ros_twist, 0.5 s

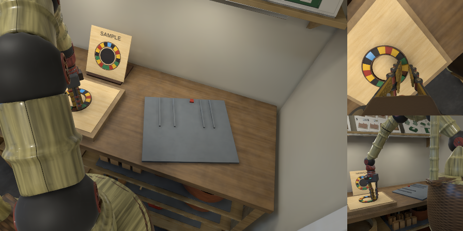R 445 463 945, -6 -9 -99, -50 -86 11, 21. Base. Camera -10 -185 1768, 60 24 -76, 49 -86 11

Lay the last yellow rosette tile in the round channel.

twist: {linear: {x: 0.003, y: -0.001, z: -0.006}, angular: {x: 0.11, y: -0.08, z: 0.04}}
gripper: {position: 0.016}
cmd_vel: {linear: {x: 0.000, y: 0.000}, angular: {z: 0.000}}
